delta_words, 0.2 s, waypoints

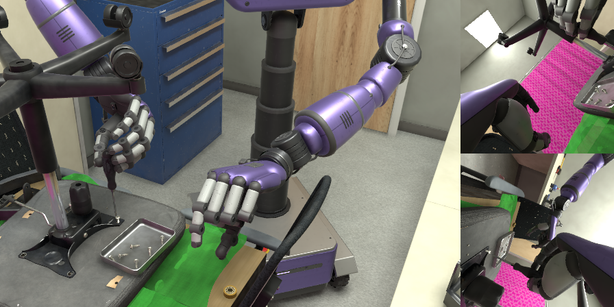R -283 679 1078, -24 27 -93, 97 -4 -26, 26, tips 27 55 218, 37 107 219, 7 107 219, -21 102 213, -48 106 191. L -24 759 866, -33 66 -68, 53 72 44, 45, tips 27 -33 218, 27 -131 220, 11 -76 130, -17 -70 116, -37 -68 104. Camera 1605, 1 52 86, 100 -2 0

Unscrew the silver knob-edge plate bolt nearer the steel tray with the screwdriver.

R right 5 up 1 away 2 cw 10 tipright 1 close 14t504527492i499480493m501492497r500500500l499500500 L down 1 tipaway 0t500500500i500500500m500500500r500499500l500499499
